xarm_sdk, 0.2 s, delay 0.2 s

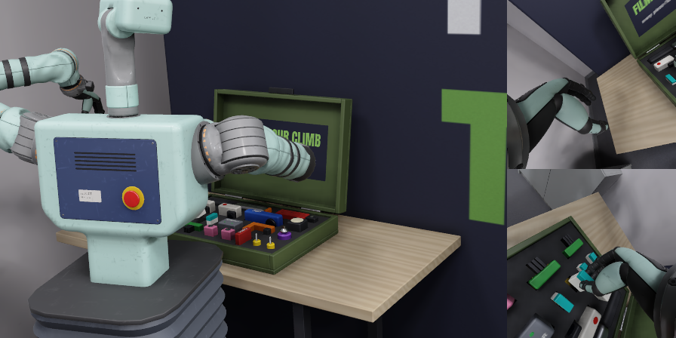R 450 52 94, 1 -25 -97, 28 93 -24, 8, tips 13 29 104, 18 49 105, 4 50 105. L 415 313 311, 0 0 -100, -100 0 0, 44, tips 13 -11 105, 18 -68 106, 3 -68 106. Base. Camera -1389 -787 780, 90 33 -29, 32 -94 -6
right.set_servo_cartesian([449.9, 51.9, 94.2, -166.2, 4.8, 164.3])
right.set_gripper_position(87)
right.move_thumb(13.5, 28.8, 104.4)
right.move_index(18.4, 49.4, 105.1)
right.move_middle(3.9, 49.9, 105.1)
left.set_servo_cartesian([415.2, 313.0, 310.6, 179.8, 0.0, -90.2])
left.set_gripper_position(466)
left.move_thumb(12.9, -10.9, 104.8)
left.move_index(18.2, -67.6, 105.7)
left.move_middle(3.5, -67.9, 105.6)
base.move(0.0, 0.0, 0.0)

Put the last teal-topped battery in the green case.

right.set_servo_cartesian([449.8, 51.0, 90.5, -166.4, 4.9, 164.2])
right.set_gripper_position(0)
right.move_thumb(14.9, 41.7, 100.3)
right.move_index(17.6, 40.9, 102.2)
right.move_middle(4.0, 45.1, 103.2)
left.set_servo_cartesian([415.1, 313.0, 310.6, 179.9, 0.0, -90.2])
left.set_gripper_position(469)
left.move_thumb(13.0, -11.0, 104.8)
left.move_index(18.2, -67.3, 105.7)
left.move_middle(3.5, -67.5, 105.6)
